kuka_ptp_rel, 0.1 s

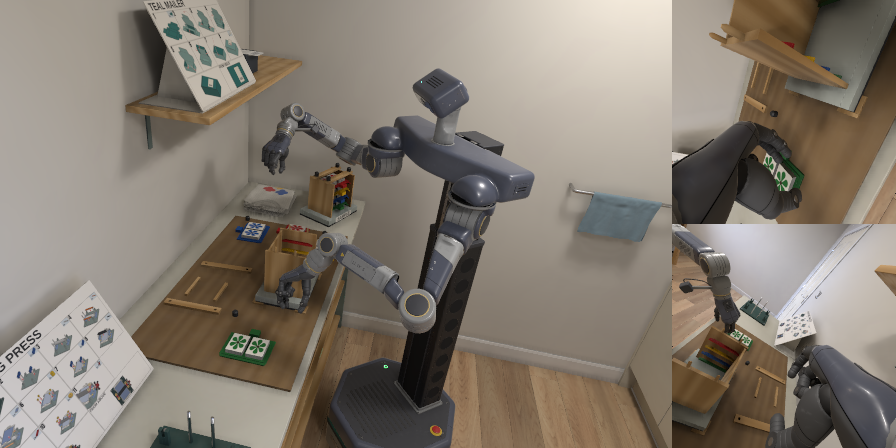R joints 94 78 -58 95 117 -85 -41, 401 -381 356, 18 18 -97, 69 68 26, 32, tips 16 15 109, 15 80 109, 6 44 74, -10 40 66, -22 39 59. L joints 24 57 -83 95 34 -73 -1, 499 20 113, 25 34 -90, -50 85 18, 41, tips 15 -19 124, 24 -74 126, 6 -75 126, -10 -40 66, -21 -39 60. Torso joints 619. Base. Camera 990 1043 1024, -45 -75 -48, -88 46 9

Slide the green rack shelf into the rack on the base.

R: PTP_REL {A1 0.03, A2 -0.08, A3 -0.05, A4 0.03, A5 -0.05, A6 0.02, A7 -0.05}
R: GRIP(32.1)
L: PTP_REL {A1 -1.95, A2 -0.48, A3 2.08, A4 -5.62, A5 0.13, A6 4.04, A7 2.53}
